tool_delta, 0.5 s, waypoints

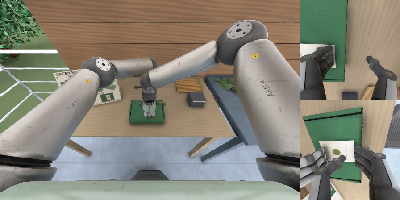R -4 565 389, 0 98 20, 2 20 -98, 22, tips 0 -21 145, 23 19 147, 0 19 147, -23 19 147. L -15 581 537, 0 100 5, -1 -5 100, 85, tips 0 52 145, 23 -51 147, 0 -51 147, -23 -51 147. Base. Head 0 49. Camera 1462, 0 75 66, 100 0 0

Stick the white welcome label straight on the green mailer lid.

R500523493500500500501t500499500i500500500m500501500r500500500 L500501506498499501498t500499500i500504501m500502500r500501500 B500500500 E496503
